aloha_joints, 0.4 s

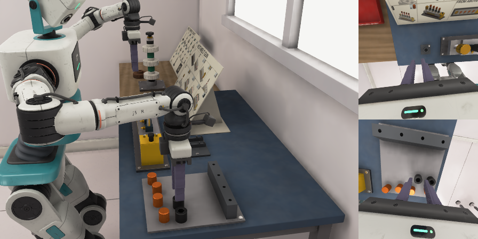R joints 116 78 -117 99 95 -87 20, 418 -456 56, 0 0 -100, -1 -100 0, 41. L joints 113 66 -88 121 -70 105 -119, 353 284 180, 0 0 -100, 7 -100 0, 21. Torso joints 332. Base. Camera 294 -1216 627, 15 89 -43, 99 -17 -1
[1.967, 1.158, -1.528, 2.108, -1.218, 1.829, -2.075, 0.16, 2.027, 1.356, -2.049, 1.729, 1.661, -1.523, 0.357, 0.32, 0.332, 0.000, 0.000, 0.000]

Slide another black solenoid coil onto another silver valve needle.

[1.967, 1.158, -1.528, 2.107, -1.218, 1.829, -2.075, 0.16, 2.018, 1.356, -2.051, 1.734, 1.653, -1.511, 0.363, 0.32, 0.332, 0.000, 0.000, 0.000]
